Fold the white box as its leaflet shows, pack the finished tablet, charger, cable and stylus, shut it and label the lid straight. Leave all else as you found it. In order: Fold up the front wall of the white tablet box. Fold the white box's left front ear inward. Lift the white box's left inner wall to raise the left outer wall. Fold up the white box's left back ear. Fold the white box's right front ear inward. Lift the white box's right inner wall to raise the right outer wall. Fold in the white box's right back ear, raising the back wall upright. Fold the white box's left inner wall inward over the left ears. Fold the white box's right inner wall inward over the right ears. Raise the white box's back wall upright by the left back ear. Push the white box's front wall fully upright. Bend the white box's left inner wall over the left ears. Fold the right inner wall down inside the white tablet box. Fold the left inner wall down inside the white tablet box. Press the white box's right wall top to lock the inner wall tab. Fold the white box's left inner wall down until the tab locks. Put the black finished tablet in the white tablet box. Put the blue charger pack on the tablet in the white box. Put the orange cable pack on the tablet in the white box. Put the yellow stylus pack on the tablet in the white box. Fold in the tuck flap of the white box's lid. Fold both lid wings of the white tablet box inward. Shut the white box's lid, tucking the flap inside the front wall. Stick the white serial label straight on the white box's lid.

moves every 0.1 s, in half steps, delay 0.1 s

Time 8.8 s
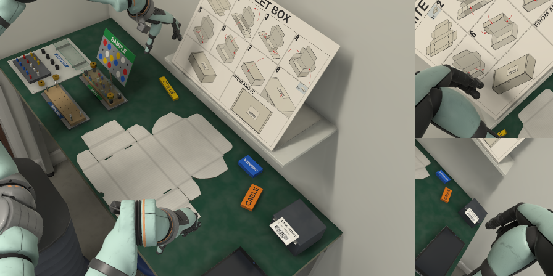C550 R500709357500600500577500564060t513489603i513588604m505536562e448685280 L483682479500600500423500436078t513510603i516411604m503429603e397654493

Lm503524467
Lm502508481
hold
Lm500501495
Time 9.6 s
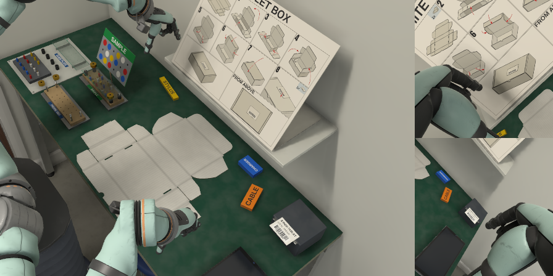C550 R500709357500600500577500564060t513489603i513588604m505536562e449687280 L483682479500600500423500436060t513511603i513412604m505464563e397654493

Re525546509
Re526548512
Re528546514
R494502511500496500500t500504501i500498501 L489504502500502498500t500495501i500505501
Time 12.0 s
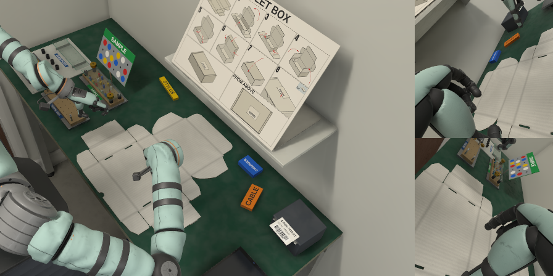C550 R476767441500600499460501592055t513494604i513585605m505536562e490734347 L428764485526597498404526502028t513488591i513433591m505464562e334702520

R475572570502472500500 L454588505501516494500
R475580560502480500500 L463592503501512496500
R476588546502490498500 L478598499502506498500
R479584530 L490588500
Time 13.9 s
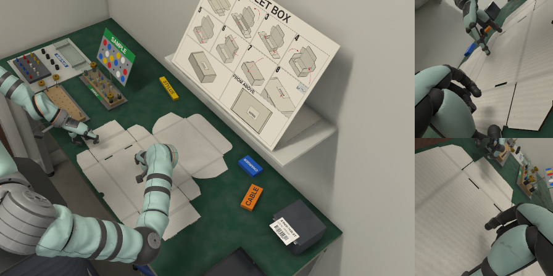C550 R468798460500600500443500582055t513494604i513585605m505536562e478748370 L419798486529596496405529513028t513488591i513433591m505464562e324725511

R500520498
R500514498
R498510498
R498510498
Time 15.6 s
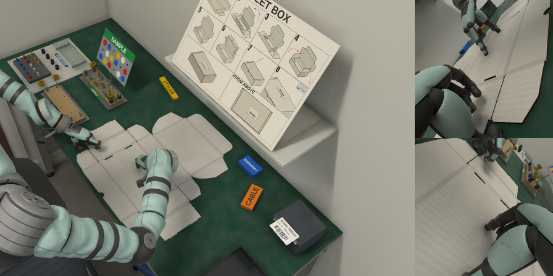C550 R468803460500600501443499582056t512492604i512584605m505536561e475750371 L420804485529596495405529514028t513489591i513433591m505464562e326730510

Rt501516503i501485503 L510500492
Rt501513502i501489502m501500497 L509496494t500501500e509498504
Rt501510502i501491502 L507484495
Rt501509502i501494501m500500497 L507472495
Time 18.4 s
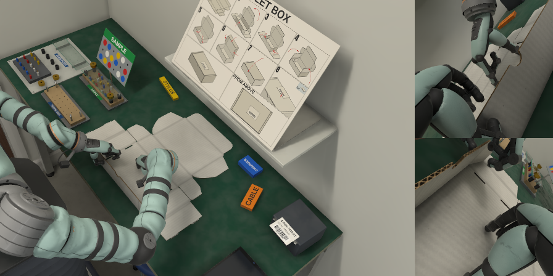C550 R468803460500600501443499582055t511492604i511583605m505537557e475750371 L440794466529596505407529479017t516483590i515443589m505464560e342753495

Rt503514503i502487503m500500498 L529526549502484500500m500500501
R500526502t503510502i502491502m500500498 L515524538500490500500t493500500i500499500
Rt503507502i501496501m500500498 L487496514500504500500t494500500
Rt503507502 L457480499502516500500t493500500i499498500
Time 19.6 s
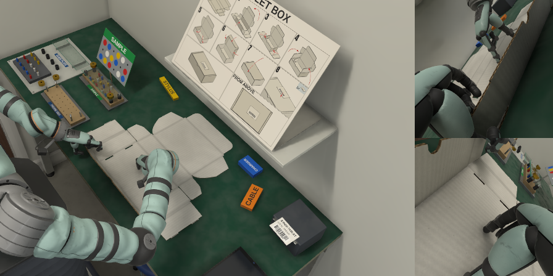C550 R468803460499600502443498582053t511493604i512580606m505537554e475750371 L423797477531595502405531492029t512489591i513432591m505464562e324739503

Rt502505501i501500500
Rt502504501i500501500m500500502
Rt502503501i500502500m500499502 L501502504
Rm500499503 L503502507
Rt502502501i500503499m500500503
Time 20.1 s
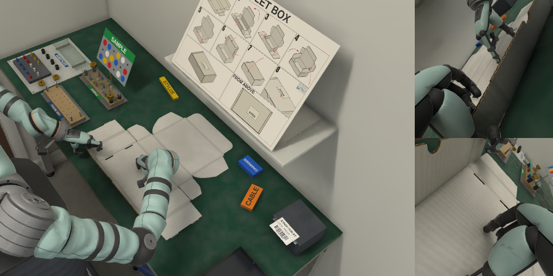C550 R468803460499600501443498582053t511493604i512581606m505537556e475750371 L423797477531595502405531492029t512489591i513432591m505464562e324739504

L502500502
Rm500500502
hold
Rt502505501i501502500 L507496507502504500500
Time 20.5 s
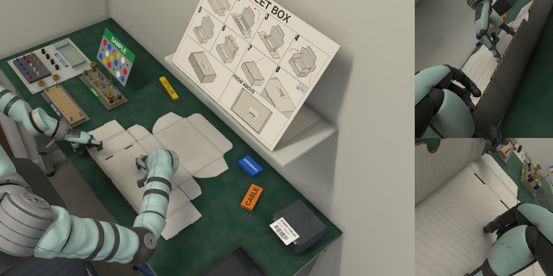C550 R468803460499600501443499582054t511492604i512580606m505537559e475750371 L423798477531595502405531492029t512489591i513432591m505464562e324739504

Ri501501500m500500499 L518488520502514500500
L531482527500522502500
Rm500500498 L545480521500530502500
Rt502504501i500501499m500500499 L555478509500534500500
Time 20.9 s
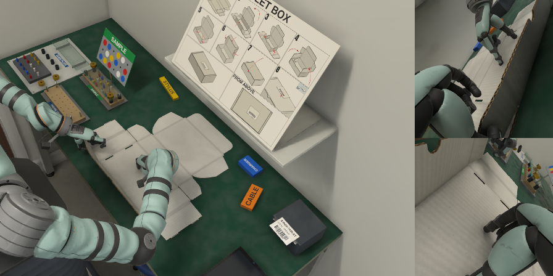C550 R468803460499600501443499582054t511493604i512581606m505536560e475750371 L426796480531595501405531499029t513489591i513432591m505464562e329733509

Rt502503501i500502499 L558480494500536500500
Rm500500501 L554486476498536500500
L548492463498536502500
Rt502502501i500502500m500500502 L538498453500536502500
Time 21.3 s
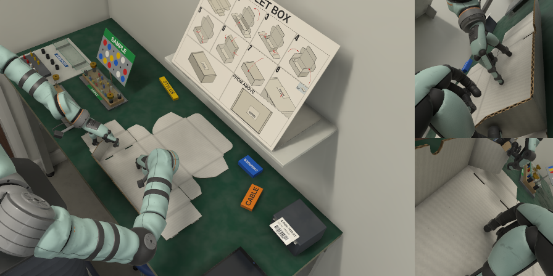C550 R468803460499600501443498582054t511492604i512582606m505536558e475750371 L437792480530595493408531524029t513489591i513432591m505464562e346723516

L526506444500534500500
L510512441500532500500
Rm500500501 L497514444500530502500t501499500
Rt501503501i500501500 L493504472
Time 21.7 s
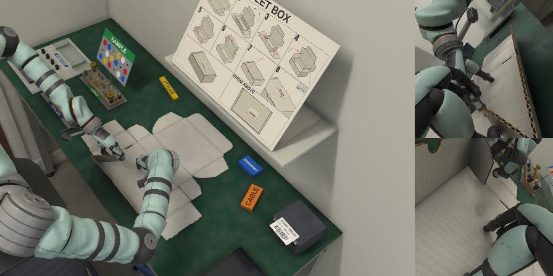C550 R468803460499600501443498582054t511492604i512582606m505536560e475750371 L444794467527595485419531549029t512489591i513432591m505464562e362718517

Rt501507502i500497501m500500499 L498484522500492500500
Rt501510502i500494501m500500497 L492466560500474500500
Ri500493501 L467458569498466500500
Rm500500497 L456464563500466500500
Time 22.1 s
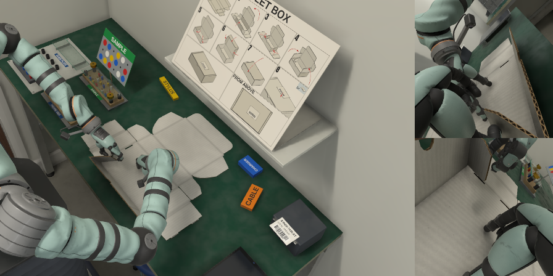C550 R468803460499600501443499582054t511493604i512582606m505536560e475750371 L443791469527595485417530548028t513488591i513432591m505464562e360716518

Rt502509502i501495501m500500497 L466478556502472500500t500501500
Rt502507502i501497501 L477492550502476498500
Rt502505502i501499501 L482498549502478498500
Rt502504501m500500501 L476500556502476498500
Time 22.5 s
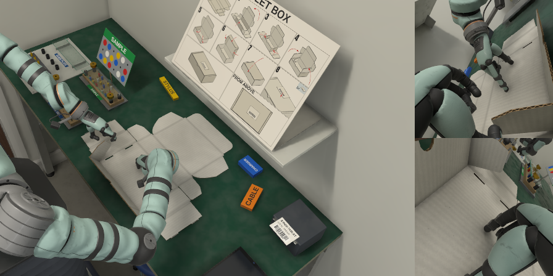C550 R468803460499600501443498582054t511493604i512582606m505537556e475750371 L435786482529595492409530529029t513489591i513432591m505464562e343716519

Rt501505501 L464508568502470498500
Rt501507502i500498501 L462514568504466501500e440516482
R499522496t501506501i500499500 L473514550504468501500
Rt502505501i501500500 L485510534502472500500
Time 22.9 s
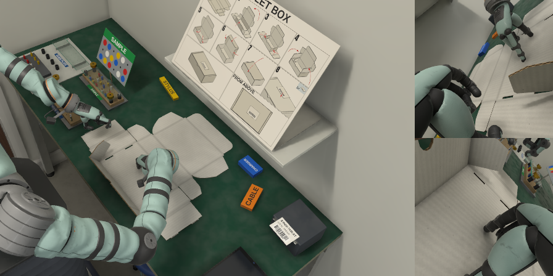C550 R468803460499600501443499582054t511492604i512582606m505537557e475750371 L428787496530595501405530509029t513489591i513432591m505464562e331718516

Rt502504501i501500500m500500501 L488510528502474502500
L488510526502474502500
Rt502503501i501501500m500500502 L488510528502474500500
L487512526502474500500
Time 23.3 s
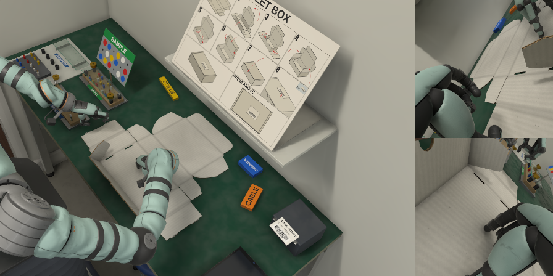C550 R468803460499600501443499582054t511492604i512582606m505536557e475750371 L424790503529596508405529489029t513489591i513432591m505464562e325723512

Rm500500502 L490520520502472500500
Rt502502501 L492524517502472500500
L492526517502472502500
Rm500500501 L492526517504472503500e500536480
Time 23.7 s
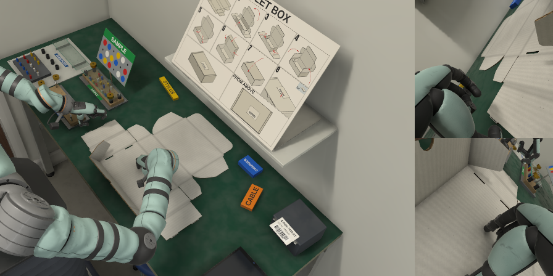C550 R468803460499600501443499582054t511492604i512582606m505536560e475750371 L421794508526595514409529470029t513489591i513432591m505464562e322730508

Rt502503501 L492526519504472501500
Rt502506501i501498500 L493520513502478500500
Rt502509502i501495501m500500498 L497510505500488500500
Ri501494501m500500497
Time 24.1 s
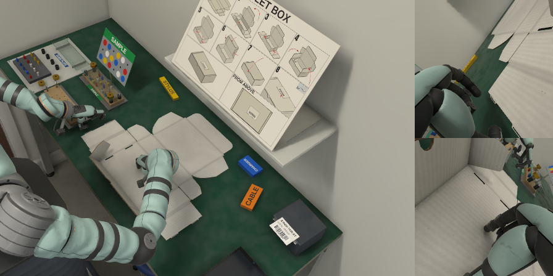C550 R468803460499600501443499582054t511492604i512582606m505536560e475750371 L419800512522595520416529453029t513489591i513432591m505464562e322738503

Rt502507502i501496501
Rt502506502i501498501m500500497
Rt502505501i501499500m500500499
Rt502504501
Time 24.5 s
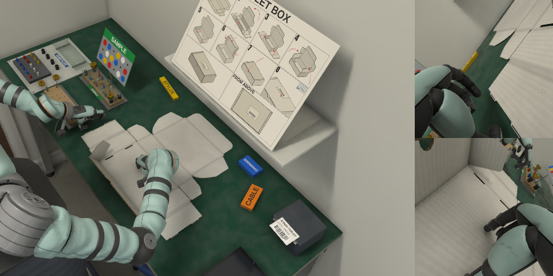C550 R468803460499600501443498582054t511493604i512583606m505536557e475750371 L419800512522595521417529452029t513489591i513432591m505464562e322739503

Rt502505501i501498500m500500501 L502498500
Rt502507502
Rt502506502i501500500 L502498498
Rt502505502i501501500
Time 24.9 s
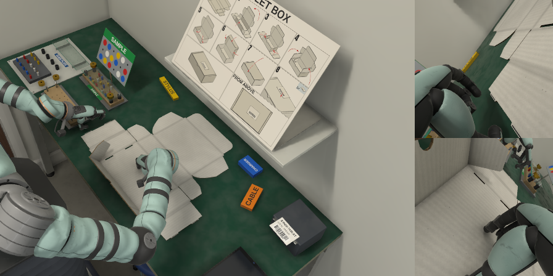C550 R468803460499600501443499582055t511492604i512581606m505536557e475750371 L419800512522595521417529452029t513489591i513432591m505464562e322739503

Rt502504501m500500501
Rt502508502i501498501 L502500500
Rt502512503i501492502m500501500 L500512500
Ri501493502m500500498 L500524498
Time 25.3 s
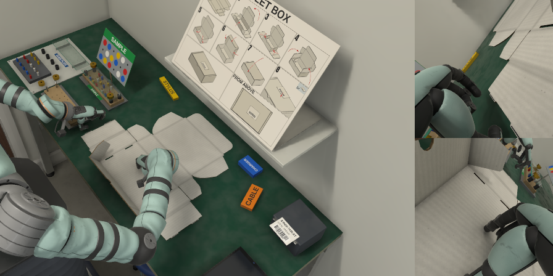C550 R468803460499600501443499582054t511492604i512582606m505536558e475750371 L419800512522595521417529452029t513489591i513432591m505464562e322739503

Rt502509502i501495501 L501522496
Rt502509502i501494501m500500497 L502514498
Rt502511502i501493501 L505506497
Rm500500498 L507504495
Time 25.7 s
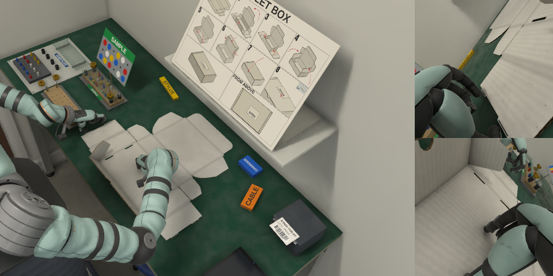C550 R468803460499600501443499582054t511492604i512581606m505537555e475750371 L419804511522595521417529452029t513489591i513432591m505464562e322741501

Rt502510502i501495501m500501498 L507502493
Rt502508502i501498501m500501499 L510502492
Rt502507502i501499500m500500501 L507492493t502500500
Rt502505502i501501500m500499502 L505482495
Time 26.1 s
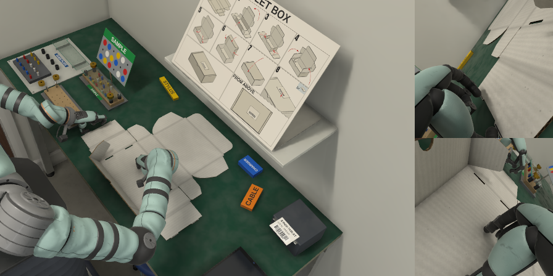C550 R468803460499600501443499582055t511492604i512581606m505538553e475750371 L420804510521595521417529452028t510489590i513432591m505464562e323742500

Rm500499503 L507470495t505500500
Rt502504501m500500503 L510464492e504488511
Rt502507502i501497501m500500503 L515462485t506500500e508490512
Rt502512503i501493502m500500501 L521462480t507500500
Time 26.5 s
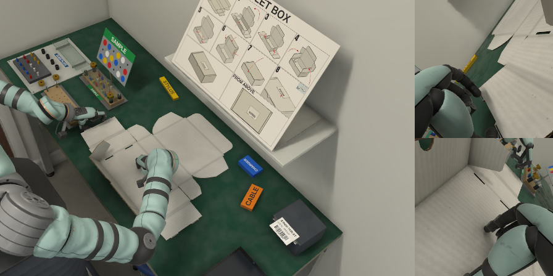C550 R468803460499600501443499582054t511492604i512582606m505537556e475750371 L421799509521595521417529452029t510489591i513432591m505464562e323740502

Rt502511502m500500498 L524466474
Rt502511502 L526472473t509500500
Rt502512502i501492501 L529478469
Rt502510502i501494501m500500498 L528486473498498500500t510500500
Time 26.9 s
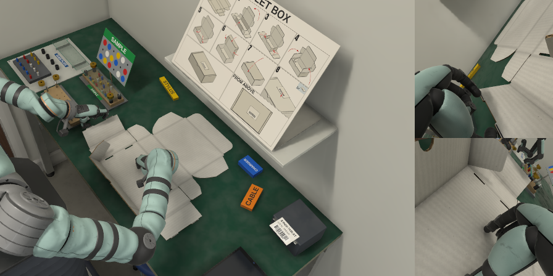C550 R468803460499600501443499582054t510492604i512581606m505537556e475750371 L425791505521595521417529453028t509488590i513432591m505464562e325740503

Rt502508502i501496501 L508498502486496499500t510501500
Rt502506502i501498501 L483508533472494498500t510501500
Rt502505502i501499501m500500501 L470522547466492497500
Rt502504501i501500500m500500502 L468532545464492497500t499501500
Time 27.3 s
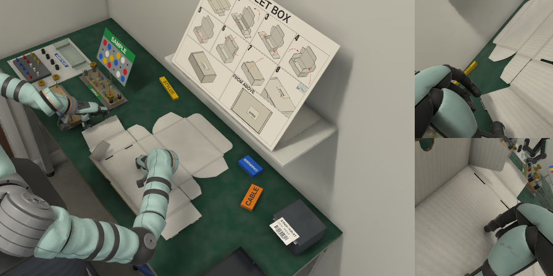C550 R468803460499600501443499582054t511493604i512582606m505537554e475750371 L424791506521597508418522447028t519488590i513432591m505464562e325737505

Rt502505501i501499500m500500503 L475540534466492495500t494501500
Ri501498501 L485546521469490494500t493500500e495492503
Ri501499500 L496544507471488494500
Rt502504501i501500500 L507540493473488494500
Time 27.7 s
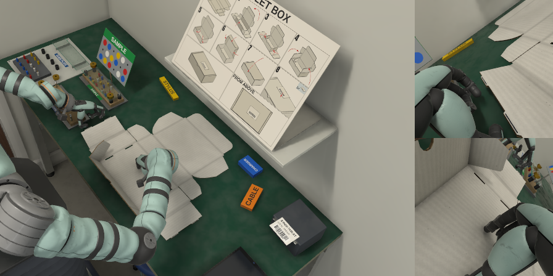C550 R468803460500600501443499582054t511493604i512582606m505537557e475750371 L419801512526595485423511437028t514489590i513432591m505464562e322733507

Ri501500500m500500501 L516526483482494496500
Rt502503501i501500500 L521512478
Ri501501500m500500502 L526504471
Rt502502501m500500502 L530498465
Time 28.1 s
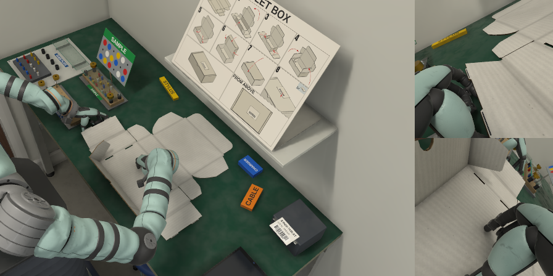C550 R468803460499600501443499582054t511493604i512583606m505537558e475750371 L422806508529593476426505433028t513489590i513432591m505464562e324737505

L530494463500500500500
Rm500500501 L529492467i500501500
Rm500500501 L526488473
Rt502504501i501499500 L521480480
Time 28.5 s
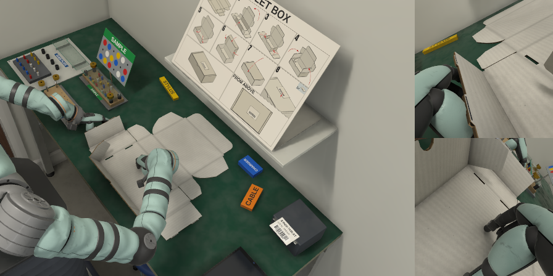C550 R468803460499600501443499582054t511493604i512582606m505537560e475750371 L428804500529593475426505433028t513489590i513432591m505464562e328742503

Rt502507502i501496501m500500499 L516464483
Rm500500497 L518450483
Rt502506502i501498501 L524448474t504501500e518492510
L532452464
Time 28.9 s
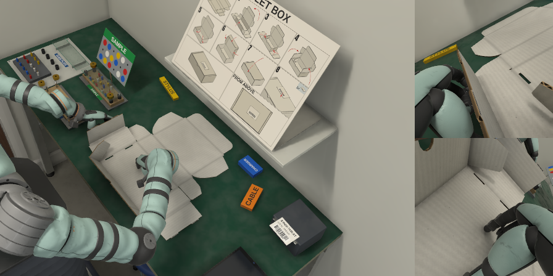C550 R468803460499600501443498582054t511493604i512582606m505537558e475750371 L431796497529593476426506433028t510488590i513433591m505464562e329742503

Rt502508502i501496501 L537462459t505502500
Rt502512503i501492502m500500498 L538474457t506502501
Rt502513503i501491502 L537482459
Rt502512503m500500498 L532490464
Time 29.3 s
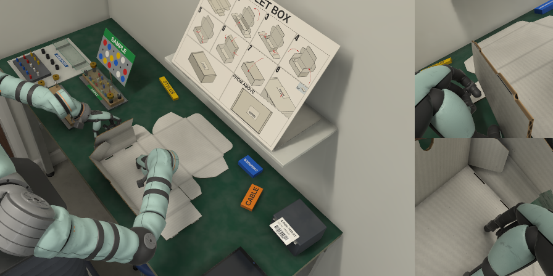C550 R468803460499600501443499582054t511493604i512582606m505537557e475750371 L438789490529593476426506433028t513489590i513433591m505464562e336743504

Rt502511502i501492501m500500498 L505492495
Rt502510502i501493501m500500498 L475494534t501501500
Rm500501498 L455504558506506501500t499500500e452454527
Rt501509502i500496501 L451516570512514500500e451446529
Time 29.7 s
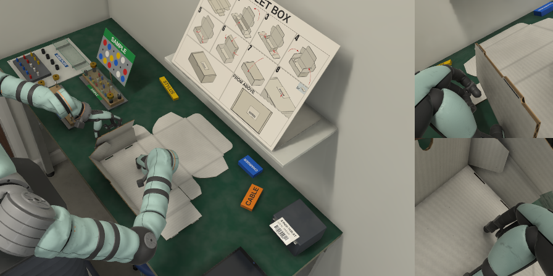C550 R468803460500600501443499582054t511493604i512581606m505537554e475750372 L437787490529593476425506434029t515490591i513433591m505464562e337744503

Rt501508502i500498501 L474518576518520502500e474450527
Rt502506501i501499500m500500501 L504514578522524501500t499499499e507458528
Rt502505501i501499500m500499502 L537512569523526499500t499499499
Rt502504501i501499500m500499503 L558514555521528498500
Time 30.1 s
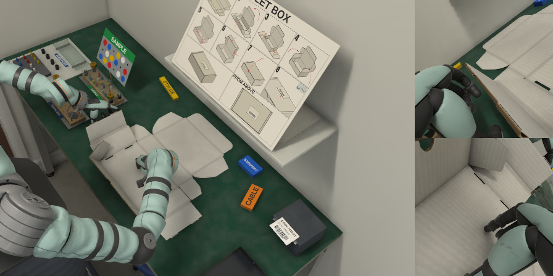C550 R468803460499600501443499582054t511493604i512582606m505538553e475750371 L433791505525595484417513446029t514489591i513433591m505464562e332733510

Rt502503501i501500500m500499503 L566514548521530498500t499500500
Rm500500503 L565512542521530498500
Ri501501500m500500503 L552512525517532495500
Rt501502501 L535514507513534495500
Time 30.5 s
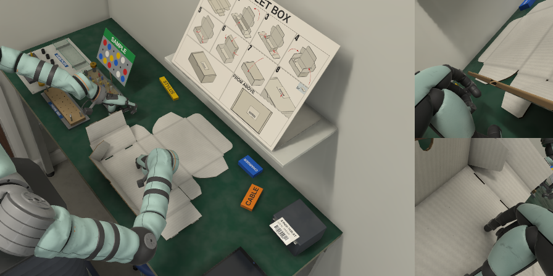C550 R468803460499600501443499582054t511493604i512583605m505536557e475750371 L446794516524597494408521469028t513489590i513433591m505464562e346729514

Ri500501500m500500502 L529514498511534494500
Rm500500502 L527514497511534494500
L527514499511534496500
L525514499509534496500
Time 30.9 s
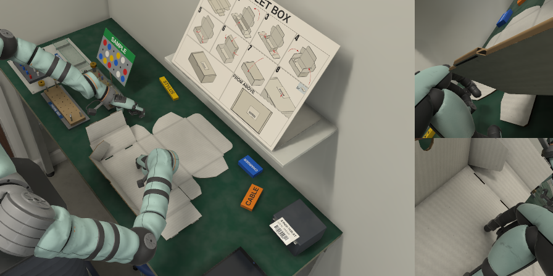C550 R468803460499600501443499582054t511493604i512583606m505537560e475750371 L453798517528596497404528496028t513489591i513433591m505464562e359721517

L515508499507522497500
Rt502504501i501499500
Rm500500499
L500498500
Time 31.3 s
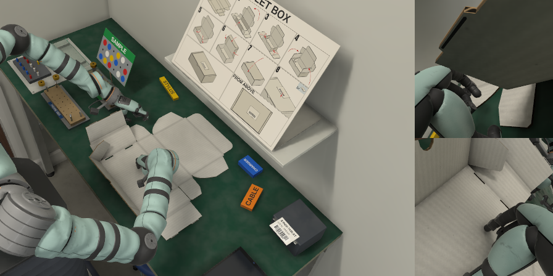C550 R468803460499600501443499582054t511493604i512583606m505537560e475750371 L457800517529596497405529513028t513489591i513433591m505464562e369716516

Rt501503501i501500500 L502500500
L502512498498500502500
Rt501502501i500501500 L502522498
Rm500500501 L502520498
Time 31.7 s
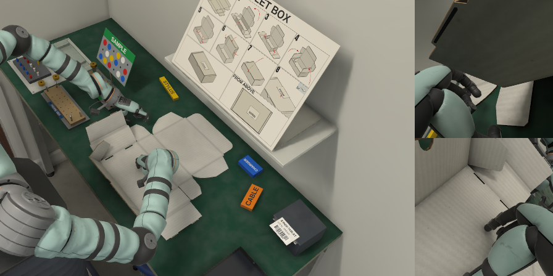C550 R468803460499600501443499582055t511493604i512583605m505537560e475750371 L457802516529596496405529513028t513489591i513433591m505464562e370716516

L500514498
L503508496
Rm500500501 L506502493
L508502491
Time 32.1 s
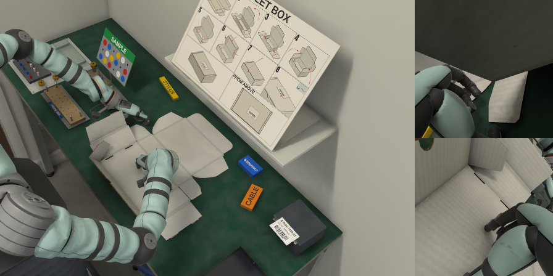C550 R468803460499600501443499582055t511493604i512583606m505537560e475750371 L457804516529596496405529513028t513489590i513433591m505464562e372719515

L508500491
L505490495
L505478497
L507466495t502500500
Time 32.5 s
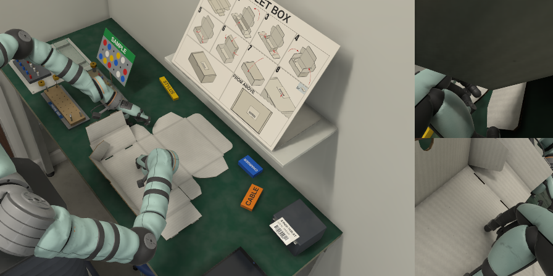C550 R468803460499600501443499582055t511492604i512583606m505536561e475750371 L458804515528596496405528513029t511489591i513433591m505464562e372719515

L510460492
L513458486t503499499
L514462482
L504480499
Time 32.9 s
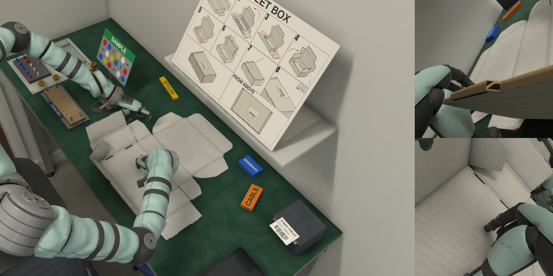C550 R468803460499600501443499582055t511492604i512583606m505537561e475750371 L459796513528596496405529513029t512490591i513433591m505464562e370714517

L490500518498500500500
L484522527
L487536524t499501500
L498540512
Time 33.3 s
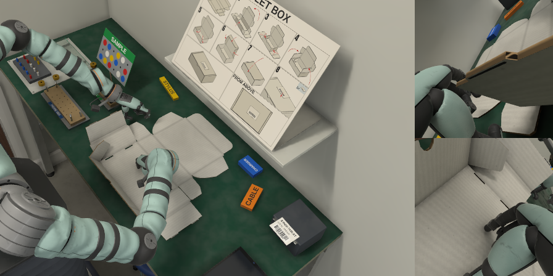C550 R468803460499600501443499582055t511493604i512583606m505537561e475750371 L458796516529596495405529513028t514488590i513433591m505464562e371712517

L506536499
L518522481
L529506467502502500500
L530482465505512505500
